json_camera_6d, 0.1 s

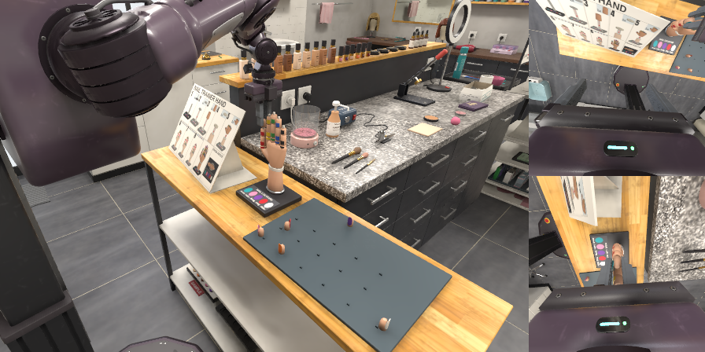R -2 -173 986, 0 86 50, 78 -32 54, 16. L -247 -362 929, -1 86 50, 71 36 -61, 110. Base. Camera 1437, 1 -86 -51
{"right": {"position": [-0.002, -0.173, 0.986], "rotation": [-0.627, -0.391, 0.674, 0.779, -0.316, 0.542], "gripper": 0.016}, "left": {"position": [-0.247, -0.362, 0.929], "rotation": [0.706, -0.353, 0.614, 0.708, 0.360, -0.607], "gripper": 0.110}, "base": [0.000, 0.000, 0.000]}

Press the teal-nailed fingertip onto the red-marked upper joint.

{"right": {"position": [-0.003, -0.168, 0.988], "rotation": [-0.628, -0.385, 0.677, 0.779, -0.310, 0.546], "gripper": 0.000}, "left": {"position": [-0.247, -0.362, 0.929], "rotation": [0.706, -0.352, 0.615, 0.708, 0.362, -0.606], "gripper": 0.110}, "base": [0.000, 0.000, 0.000]}
